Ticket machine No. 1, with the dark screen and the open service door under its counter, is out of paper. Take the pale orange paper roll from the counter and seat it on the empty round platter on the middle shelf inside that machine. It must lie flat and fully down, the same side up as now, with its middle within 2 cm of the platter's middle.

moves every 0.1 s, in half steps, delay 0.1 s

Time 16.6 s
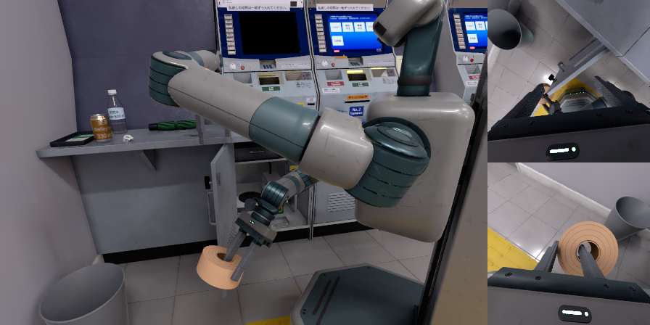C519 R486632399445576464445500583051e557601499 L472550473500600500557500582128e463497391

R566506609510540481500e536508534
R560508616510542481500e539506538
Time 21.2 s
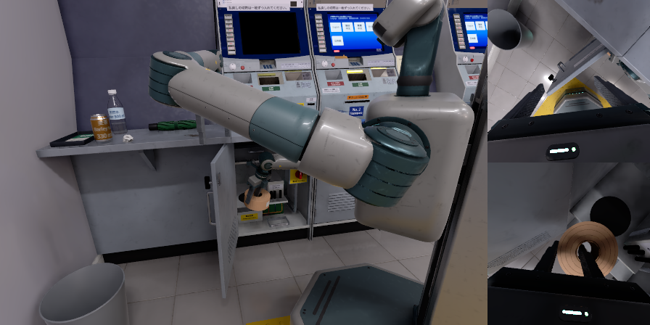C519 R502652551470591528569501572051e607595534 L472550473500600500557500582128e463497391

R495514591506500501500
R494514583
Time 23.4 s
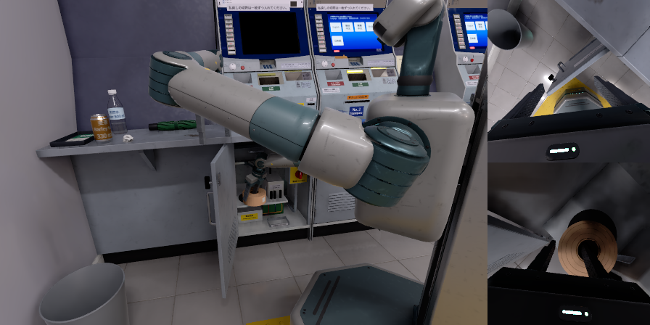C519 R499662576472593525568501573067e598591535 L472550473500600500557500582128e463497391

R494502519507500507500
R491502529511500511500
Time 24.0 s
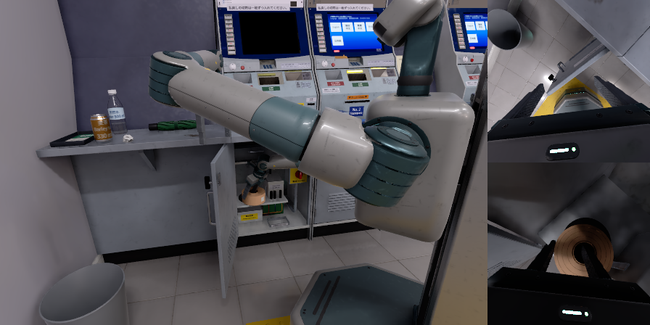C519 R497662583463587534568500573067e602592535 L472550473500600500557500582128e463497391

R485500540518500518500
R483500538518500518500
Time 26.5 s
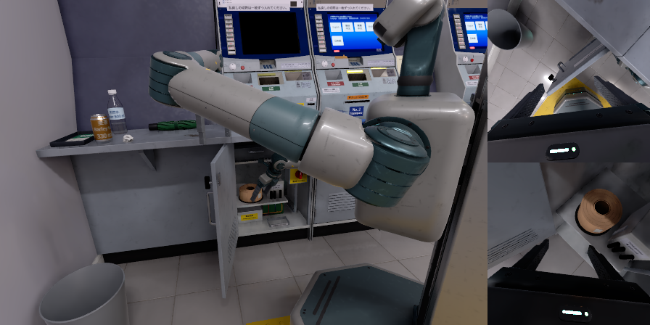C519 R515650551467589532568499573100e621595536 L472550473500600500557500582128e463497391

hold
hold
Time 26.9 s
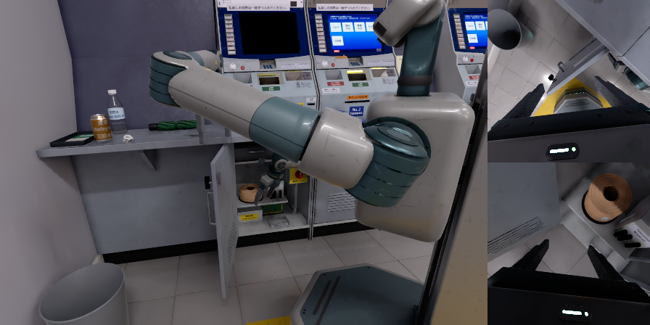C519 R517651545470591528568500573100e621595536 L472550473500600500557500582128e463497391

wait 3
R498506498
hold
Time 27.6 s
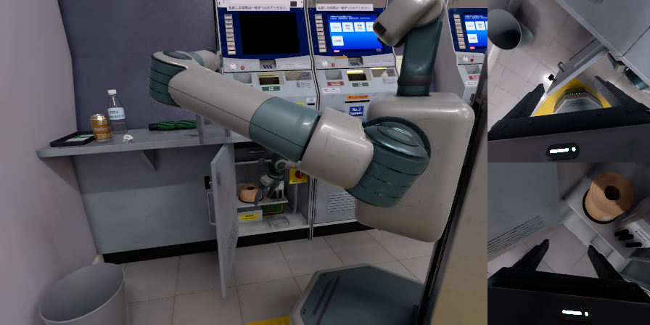C519 R517651545470591528568500573100e621595536 L472550473500600500557500582128e463497391

hold
hold
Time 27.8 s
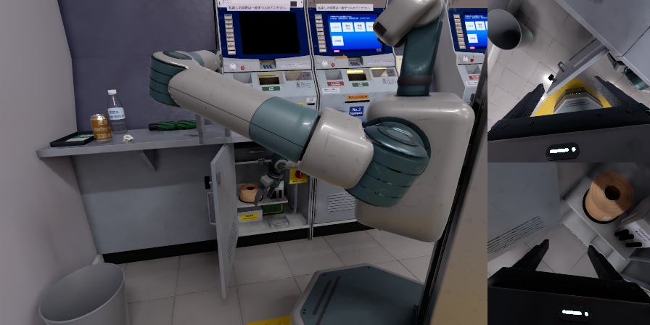C519 R517651545470591528568500573100e621595535 L472550473500600500557500582128e463497391

hold
hold
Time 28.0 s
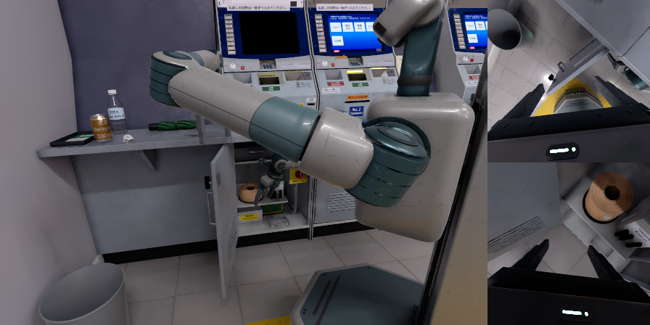C519 R517651545470591528568500573100e621595535 L472550473500600500557500582128e463497391

hold
hold
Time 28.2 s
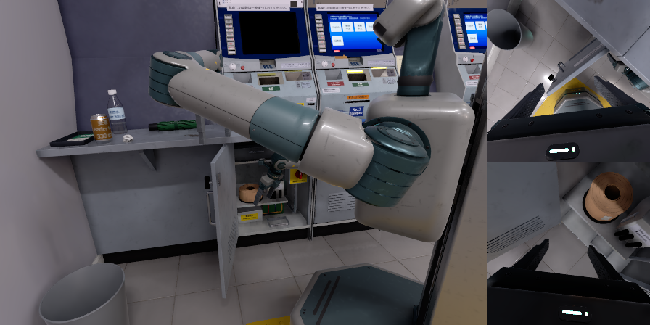C519 R517651545470591528568500573100e621595536 L472550473500600500557500582128e463497391

done
